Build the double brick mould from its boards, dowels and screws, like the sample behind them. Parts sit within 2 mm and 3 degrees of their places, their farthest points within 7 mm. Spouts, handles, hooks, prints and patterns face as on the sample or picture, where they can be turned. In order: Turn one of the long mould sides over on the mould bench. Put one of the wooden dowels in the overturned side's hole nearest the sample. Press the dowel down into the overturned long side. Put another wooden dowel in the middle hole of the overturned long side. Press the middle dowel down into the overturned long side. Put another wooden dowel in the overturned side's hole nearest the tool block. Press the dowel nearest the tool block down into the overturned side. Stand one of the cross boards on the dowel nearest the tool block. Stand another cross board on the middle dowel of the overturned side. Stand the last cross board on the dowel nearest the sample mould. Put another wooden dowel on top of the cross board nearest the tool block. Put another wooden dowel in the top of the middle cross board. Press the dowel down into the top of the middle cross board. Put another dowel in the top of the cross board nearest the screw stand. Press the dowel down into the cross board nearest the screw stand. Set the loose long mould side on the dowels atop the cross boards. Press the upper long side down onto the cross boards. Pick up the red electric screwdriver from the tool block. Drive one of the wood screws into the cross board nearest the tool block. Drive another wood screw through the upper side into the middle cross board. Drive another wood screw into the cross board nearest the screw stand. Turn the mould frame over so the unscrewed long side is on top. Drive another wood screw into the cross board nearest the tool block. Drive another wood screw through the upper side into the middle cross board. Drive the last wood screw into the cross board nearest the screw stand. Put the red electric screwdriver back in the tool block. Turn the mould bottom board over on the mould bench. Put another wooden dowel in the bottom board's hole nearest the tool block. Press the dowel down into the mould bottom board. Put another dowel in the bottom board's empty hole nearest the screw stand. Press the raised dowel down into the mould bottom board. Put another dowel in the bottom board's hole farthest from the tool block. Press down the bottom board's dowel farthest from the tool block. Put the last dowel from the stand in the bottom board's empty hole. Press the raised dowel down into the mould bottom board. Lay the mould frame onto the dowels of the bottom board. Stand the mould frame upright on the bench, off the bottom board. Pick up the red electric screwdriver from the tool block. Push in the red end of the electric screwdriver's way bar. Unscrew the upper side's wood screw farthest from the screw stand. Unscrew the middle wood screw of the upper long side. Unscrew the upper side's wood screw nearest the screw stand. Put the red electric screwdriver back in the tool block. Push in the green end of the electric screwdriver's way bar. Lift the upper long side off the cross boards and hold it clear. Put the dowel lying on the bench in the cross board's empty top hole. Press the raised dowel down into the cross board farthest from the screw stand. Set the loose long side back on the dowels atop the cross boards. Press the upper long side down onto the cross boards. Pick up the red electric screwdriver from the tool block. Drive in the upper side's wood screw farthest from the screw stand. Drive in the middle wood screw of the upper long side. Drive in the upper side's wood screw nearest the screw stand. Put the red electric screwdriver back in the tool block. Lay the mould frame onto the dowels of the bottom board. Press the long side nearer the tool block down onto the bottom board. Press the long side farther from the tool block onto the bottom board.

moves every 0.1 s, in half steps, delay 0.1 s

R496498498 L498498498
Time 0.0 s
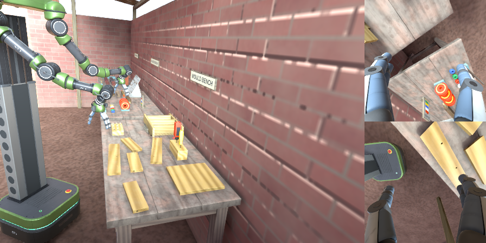C519 R373636607500600500594500467126t500425646i512574647m488574647e306555594 L362624798500600500406500533126t500575645i512426647m488426647e316566733

B502500501
B506500505
B511499510
L500498498 B517499514
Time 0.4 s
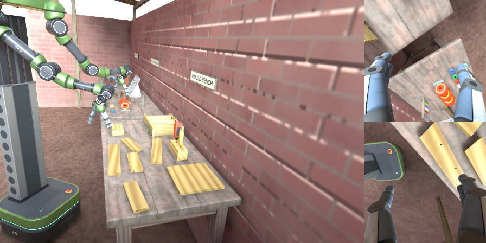C519 R374636608500600500595500468126t500425646i512574647m488574647e308555594 L362624798500600500405500532126t500575645i512426647m488426647e316565733

B524499518
B529500523
B534499527
B538499531
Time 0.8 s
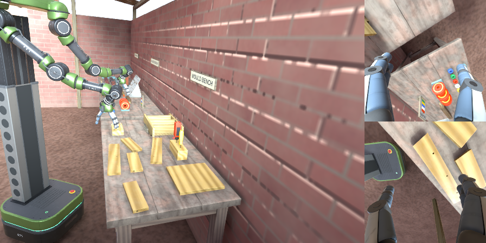C519 R386636612500600500596500473126t500425646i512574647m488574647e320554595 L363624802500600500404500527126t500575645i512426647m488426647e321565734

B543499534
B546500538
B549499540
B552499542
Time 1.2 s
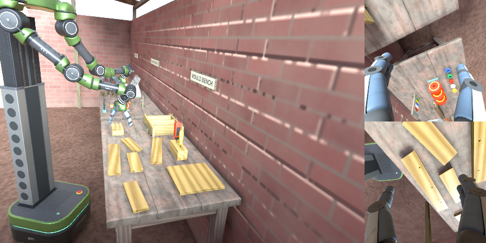C519 R407636622500600500599500484126t500425646i512574647m488574647e342554598 L364624808500600500401500516126t500575645i512426647m488426647e328565736

B555499544
B556500545
B557500546
B557500546
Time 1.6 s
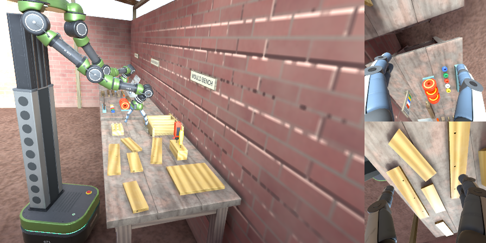C519 R432636637500600500600500497126t500425646i512574647m488574647e369554604 L364624816500600500400500503126t500575645i512426647m488426647e338565739

B557499546
L496498498 B556499545
B555500544
B553500543
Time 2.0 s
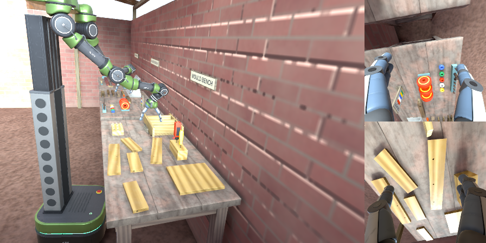C519 R457636659500600500599500513126t500425646i512574647m488574647e404555619 L363624825500600500401500487126t500575645i512426647m488426647e350565746

B550499541
B546499538
B542499534
B539499531
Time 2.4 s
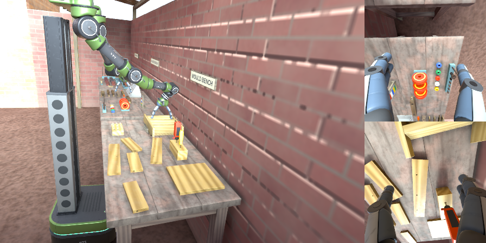C519 R473636676500600500597500523126t500425646i512574647m488574647e421555628 L361624832500600500403500477126t500575645i512426647m488426647e356565751

B534499528
B529500524
B524500519
B519499514
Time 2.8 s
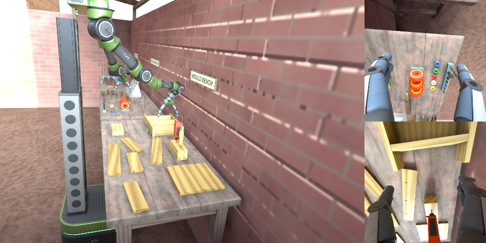C519 R483636690500600500595500530126t500425646i512574647m488574647e436555639 L359624836500600500405500469126t500575645i512426647m488426647e360566755

B512499510
B506500506
hold
hold
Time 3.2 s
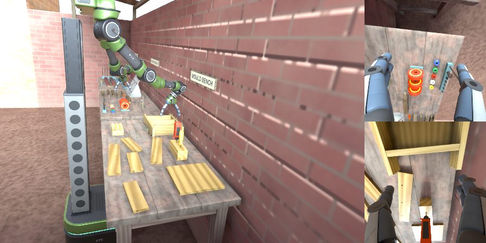C519 R486636695500600500594500533126t500425646i512574647m488574647e441555643 L358624837500600500406500467126t500575645i512426647m488426647e362566757

hold
hold
hold
R487538477500494500500t500504500i500496500m500496500
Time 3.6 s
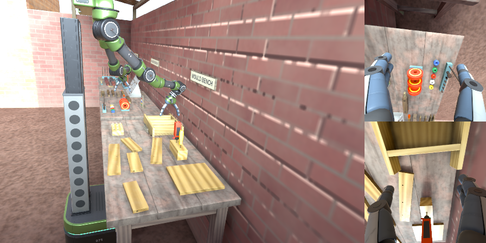C519 R485636695500600500594500533126t500425646i512574647m488574647e441555644 L358624837500600500406500467126t500575645i512426647m488426647e362566757

R469574456500486500500t500512500i500488500m500488500
R458598438500474500500
R460592436502464500500t500511499i500489499m500489499
R464580440500456500500t500511499i500490499m500490499
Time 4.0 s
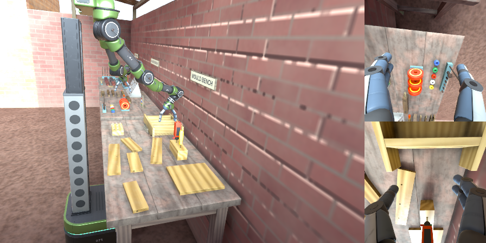C519 R481648688500600500591500542109t500436646i512562647m488562647e439558641 L358624837500600500406500467126t500575645i512426647m488426647e362566757

R469568444500454500500t500504500i500497500m500497500
R475554451500454500500t500517501i500487501m500487501
R479546455500454500500t500505501i500496501m500496501
R482538459500454498500t500518500i500486501m500486501
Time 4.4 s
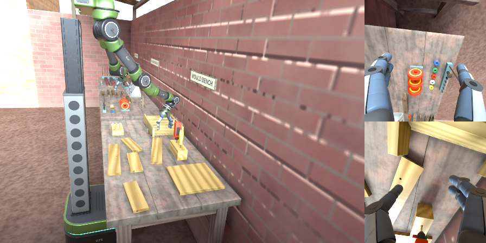C519 R476660679499600500576500565087t500448646i512553647m488553647e435563638 L358624837500600500406500467126t500575645i512426647m488426647e362565757

R484532459500454498500t500495499i500502499m500502499
R484528461500454500500
R486524463500454500500
R488522465500454500500
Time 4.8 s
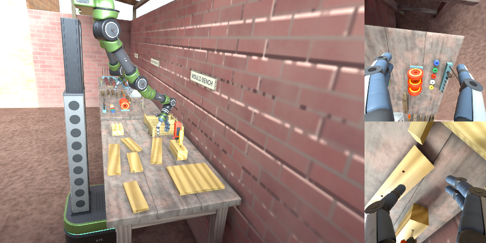C519 R473667672500600500552500586087t500447646i512551647m488551647e429569633 L358624837500600500406500467126t500575645i512426647m488426647e363565757

R488520467500454500500
R490518467500454498500
R490516467500454498500
R490514467500454500500
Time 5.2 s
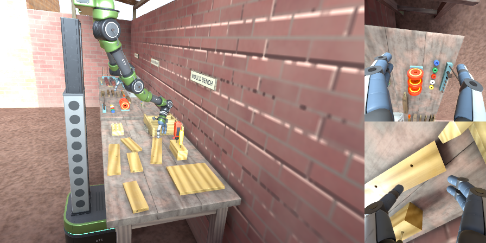C519 R472671666500600500526500597090t500446645i512552646m488552646e423574628 L358624837500600500406500467126t500575645i512426647m488426647e363565758

R490512469500454500500
R492510470500454500500
R492510470500454498500
R492508470500452498500
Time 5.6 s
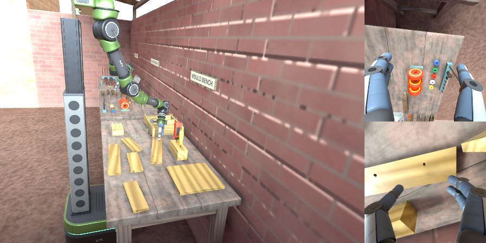C519 R470672662499600500501500600090t500446645i512552646m488552646e418577624 L358624837500600500406500467126t500575645i512426647m488426647e363565758

R492508470500452500500
R494506472500454500500
R494504472500454500500
R494504472500454498500
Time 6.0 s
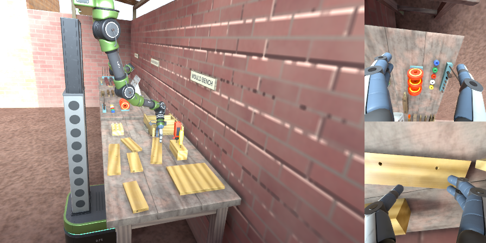C519 R469674656500600500470500595090t500446645i512552646m488552646e410581617 L358624837500600500406500467126t500575645i512426647m488426647e363565758

R494504472500454500500
R494502472500454500500
R496502474502454500500
R496500474502454498500
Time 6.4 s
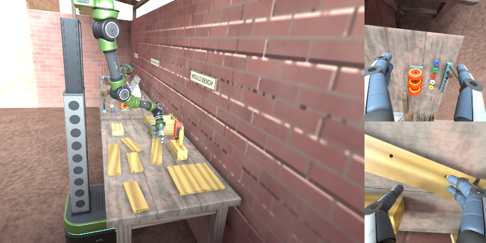C519 R469674653499600500447500585090t500446645i512552646m488552646e406583612 L358624837500600500406500467126t500575645i512426647m488426647e363565758

R496500474502454498500
R494500474500454498500
R496500474500454500500
R496498474500454500500
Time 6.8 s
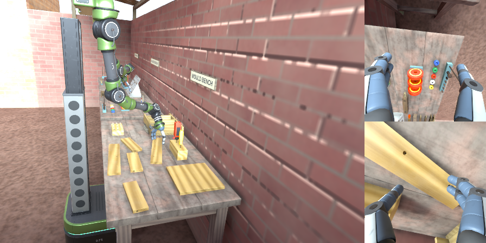C519 R468675649500600500426500567090t500446645i512552646m488552646e400584605 L358624837500600500406500467126t500575645i512426647m488426647e363565758

R498498474500454500500
R496498474500454500500
R496496474502454500500
R497494476502454498500
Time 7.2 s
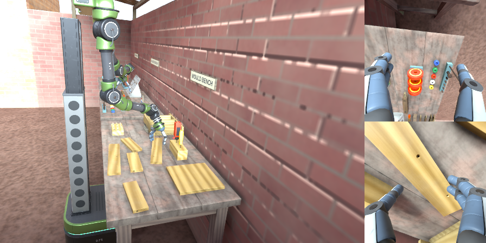C519 R468675644499600500410500544090t500446645i512552646m488552646e394585599 L358624837500600500406500467126t500575645i512426647m488426647e363565758

R496496474502454498500
R499496476500454498500
R499494476500454500500
R499494476500454500500
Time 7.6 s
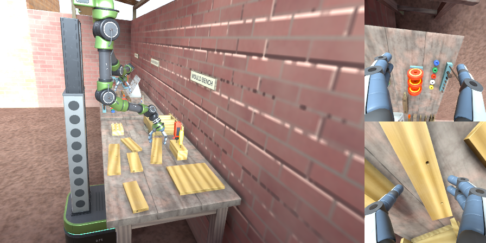C519 R468674640500600500401500517090t500446645i512552646m488552646e388585594 L358624837500600500406500467126t500575645i512426647m488426647e363565758

R499494476500456500500
R499496482500468498500
hold
hold
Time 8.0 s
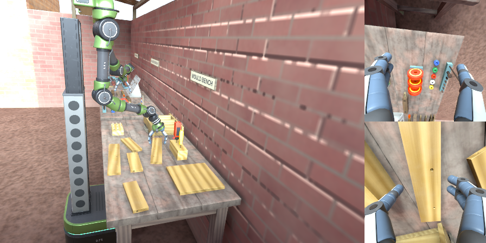C519 R468673637500600500400500493090t500446645i512552646m488552646e384585591 L358624837500600500406500467126t500575645i512426647m488426647e363565758

hold
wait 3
R496498496
hold
hold
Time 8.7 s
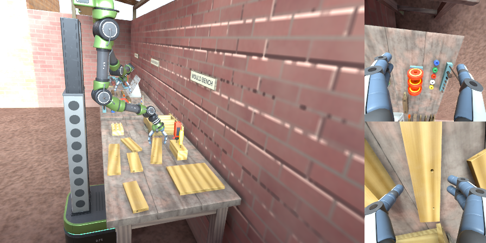C519 R467673637500600500400500492090t500446645i512552646m488552646e383585591 L358624837500600500406500467126t500575645i512426647m488426647e363565758

hold
R500500498
hold
R500504498
R500526498
R500548500502502502500
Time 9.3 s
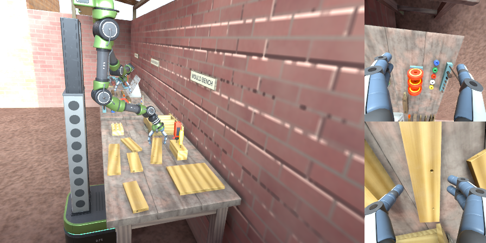C519 R467674637500600500400500492090t500446645i512552646m488552646e383585591 L358624837500600500406500467126t500575645i512426647m488426647e363565758

R500556500
R500550498
R500530498
R498514498
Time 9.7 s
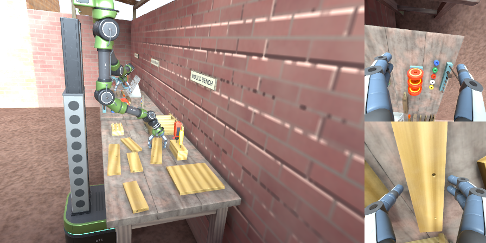C519 R468683637499600500400499493090t500446645i512552646m488552646e387585594 L358624837500600500406500467126t500575645i512426647m488426647e363565758

hold
R498500498
hold
Rt500505500i500495500m500495500
Ri500494500m500494500
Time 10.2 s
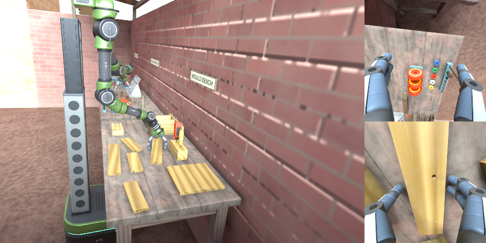C519 R467683637500600500400500493090t500446645i512552646m488552646e387585594 L358624837500600500406500467126t500575645i512426647m488426647e363565758

Rt500505500
Rt500505500i500494500m500494500
Rt500505500i500494500m500494500
Rt500505500
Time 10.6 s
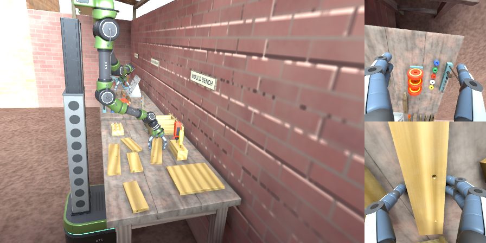C519 R468683637500600500400500493079t500451645i512547646m488547646e387585594 L358624837500600500406500467126t500575645i512426647m488426647e363565758

Rt500505500i500500501m500500501
Rt500501500i500499500m500499500
Rt500515498i500488499m500488499
Rt500528495i500476497m500476497
Rt500537490i500469494m500469494
hold
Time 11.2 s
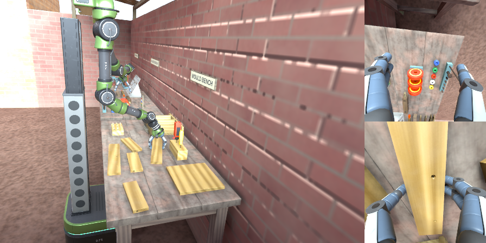C519 R467684637499600500400499493069t500457645i512543646m488543646e387585594 L358624837500600500406500467126t500575645i512426647m488426647e363565758

Rt500538490i500469494m500469494
Rt500537490
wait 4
R500498498
hold
hold
R500474498 L514512469495508488500t500491500i500509500m500509500
R498452498 L531526442490518475500t500488500i500512500m500512500
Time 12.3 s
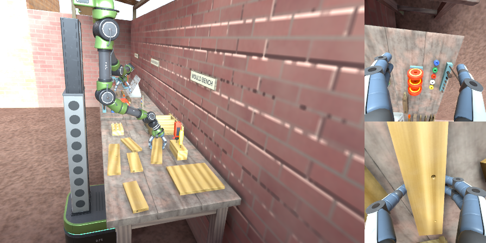C519 R468683637499600500400499493068t500457645i512543646m488543646e387585594 L359624837501600499405501468126t500574646i512428647m488428647e362566757

R496424496504504504500 L543536421488524465500t500489500i500511500m500511500
R489410491507508512500 L549534417488524463500t500489499i500511499m500511499
R485408491513514521500 L551532415486524463500t500494500i500502500m500502500
R480414493518520529500 L553528415486526463500t500490501i500507501m500507501
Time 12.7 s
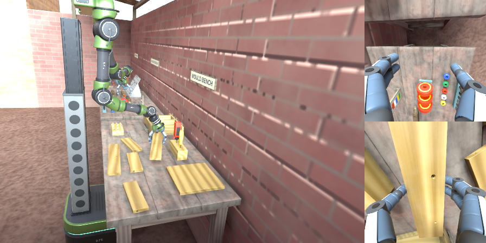C519 R467671637496600503400496496068t500457645i512543647m488543646e383585591 L366630825519598491404517479102t500560646i512441647m488441647e361572749

R478420499522524533500 L553526415486526463500t500497500i500503500m500503500
R474424506522524535500 L555524417486526463500t500496500i500504500m500504500
R473426514522524535500 L555520415486526463500i500503499m500503499
R473426522522524535500 L555518415486526463500t500489500i500507500m500507500
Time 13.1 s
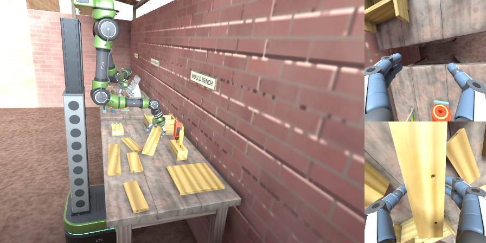C519 R462657637478596518403476508068t500457645i512543647m488543646e381584591 L377635810537590479407537492093t500555646i512445647m488445647e360577739

R474424530522524535500 L557514413486524463500t500475498i500518500m500518500
R476426535522524535500 L557512413486524463500t500502500i500499500m500499500
R476428543522524535500 L559508410486524463500i500496500m500496500
R477430547522524535500 L561504410486526463500t500515500
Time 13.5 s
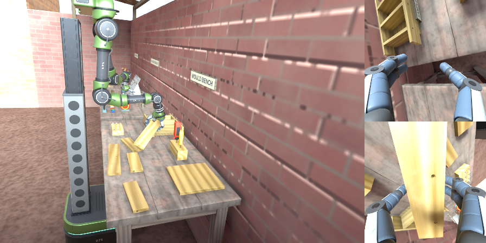C519 R457645643463586535412456517068t500457645i512542647m488543646e383585593 L387637795552578465417556501073t500543646i512454647m488454647e359580730

R479434553522524535500 L563500410486526463500
R479436559522524535500 L563498410486526463500
R482440565522526535500 L563496410486524463500
R484444569522526535500 L565492410486524461500i500499500m500499500
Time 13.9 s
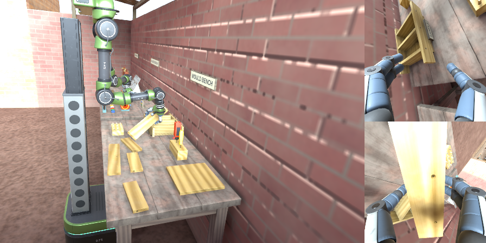C519 R453633654453572552426436522068t500457645i512542647m488543646e387585594 L399637779561562450432573508089t500554646i512448647m488448647e359582722

R488448573522524535500 L567490408486524461500
R490454577522524535500 L569486408486526463500
R493460581522524535500 L569482406486526463500
R495466584522524535500 L571480406486526463500
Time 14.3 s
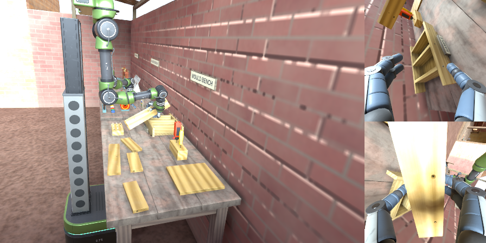C519 R451623669449551569447418522068t500457645i512542647m488542646e392585597 L413635760563540434454588510090t500554646i512447647m488447647e359584714

R499472586524524535500 L571476406486524463500
R503478590524526535500 L573474406486524463500
R509486590522526535500 L573470404486524463500
R515494591522526533500 L574466401486524463500
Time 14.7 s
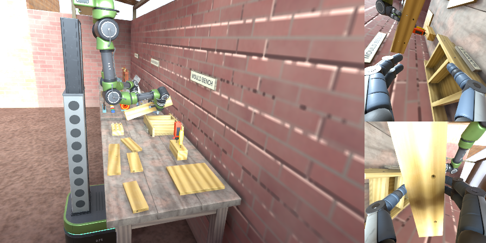C519 R451619684451533581466407517068t500457645i512542647m488542646e396585599 L424631746560523423474596508090t500554646i512447647m488447647e359584711

R519502593522526533500 L576464401486524463500
R526512595524526533500 L576464401486524465500
R532520594524526533500 L570472400489518475500
R533528588522524533500 L561482404
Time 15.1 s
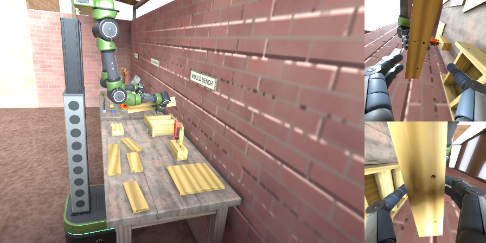C519 R455620701460512591487401507068t500457645i512542647m488542646e403584604 L437624729550504414496600502090t500554646i512447647m488447647e360585708

R526522561513516523500 L538492432498502494500
R512512529507510512500
L503498488
hold
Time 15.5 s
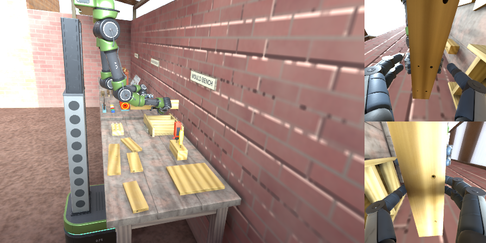C519 R460623711467499595501400499068t500457645i512542647m488542646e410582610 L444623718548500412500600500090t500554646i512447647m488447647e359585706

hold
R500498498
hold
hold
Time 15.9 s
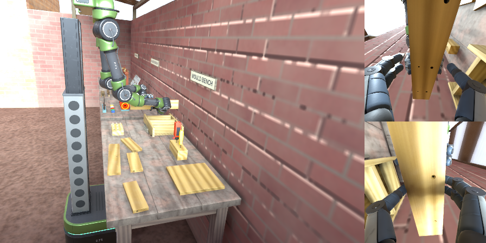C519 R460623711468499595500400499068t500457645i512542647m488542646e410582610 L444623718548500413500600500090t500554646i512447647m488447647e359585705

R500498500
hold
hold
hold
L507502484498502498500
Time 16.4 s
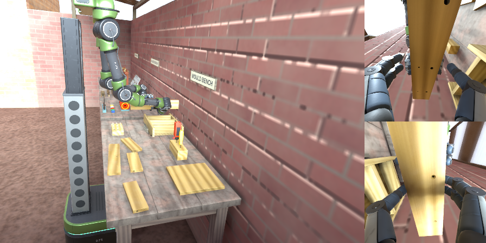C519 R460623711468499595500400499068t500457645i512542647m488542646e410582610 L444623718548500413500600500090t500554646i512447647m488447647e359585705

L516504469
L520504459498502498500
L518502461
L510498473
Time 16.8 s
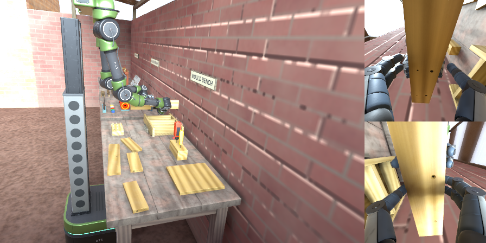C519 R460623711468499595500400499068t500457645i512542647m488542646e410582610 L446623714547499412501600499090t500554646i512447647m488447647e359585705

hold
L500498496
hold
hold
hold
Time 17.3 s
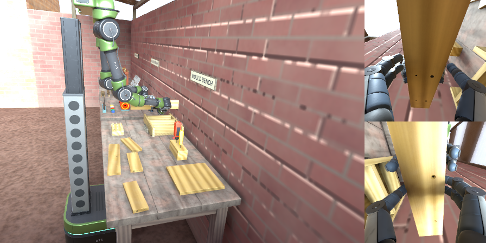C519 R460623711468499595500400499068t500457645i512542647m488542646e410582610 L448624711547498412501600499090t500554646i512447647m488447647e359585704

hold
L496496498
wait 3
Lt500496500i500503500m500503500
Lt500495500i500504500m500504500
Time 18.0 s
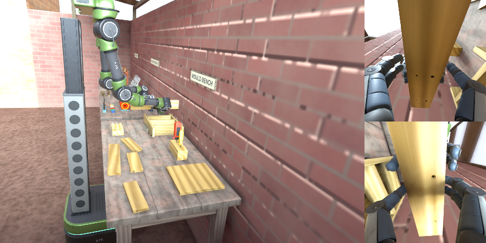C519 R460623711468499595500400499068t500457645i512542647m488542646e410582610 L447623711548498412501600499090t500554646i512447647m488447647e358585704

Lt500495500
Lt500495500i500504500m500504500
Lt500495500i500504500m500504500
Lt500495500i500504500m500504500
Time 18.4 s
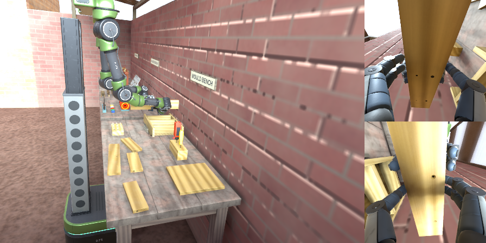C519 R460623711468499595500400499068t500457645i512542647m488542646e410582610 L447623711548498412501600499081t500549645i512451647m488451647e358585704

Lt500495500i500504500m500504500
Lt500499500i500505500m500505500
Lt500501500
Lt500499500i500500499m500500499
Lt500485498i500509499m500509499
Lt500470494i500519497m500519497
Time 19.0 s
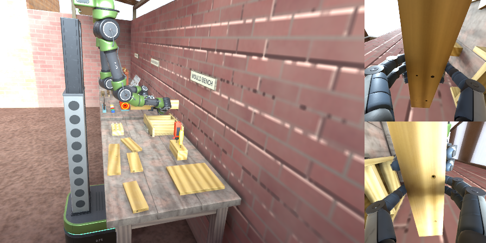C519 R460623711468499595500400499068t500457645i512542647m488542646e410582610 L447623711548498412501600499072t500545645i512456646m488456646e358585704

Lt500461489i500528495m500528495
Li500529495m500529495
L498498498t500462489i500531494m500531494
Lt500463490
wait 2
Rt500519497i500484498m500484498
Rt500499500i500500501m500500501
Rt500499500i500501500m500501500
Rt500498500i500503500m500503500
Rt500498500i500504500m500504500
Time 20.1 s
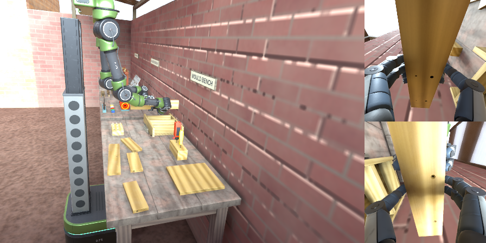C519 R460623711468499595501400499072t500455645i512544647m488544647e410582610 L447623711548498412501600499068t500542644i512457646m488457646e358585704

Rt500493500i500508500m500508500
Rt500487501i500510500m500510500
Rt500490501
Rt500495501
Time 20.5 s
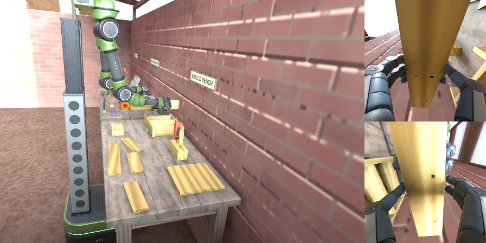C519 R460623711468499595500400499085t500448645i512551647m488551647e410582610 L447624711548499412501600499068t500542644i512457646m488457646e358585704

hold
Rt500501500
hold
R501500488
R508500469
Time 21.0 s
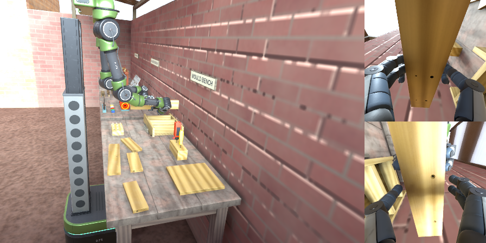C519 R460623711468499595500400499094t500444646i512555647m488555647e410582610 L447623711548499412501600499068t500542644i512457646m488457646e358585704

R517496445 L492502496508504496500
R524488426500504500500 L480510495518512493500
R529472412500510500500 L473518488529518490500
R535450406500518500500 L473522478535522488500
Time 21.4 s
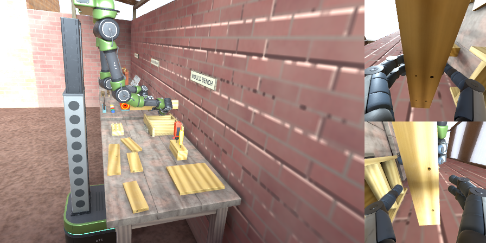C519 R464622700470500595501400500094t500444646i512555647m488555647e407583605 L445625710543505410504600507068t500542644i512457646m488457646e358585703

R538432404502524500500 L474524465537524488500
R541424405502526500500 L476526459537524488500
R541422405502526500500 L478526459537522488500
R541422405500528500500 L480526459539522486500
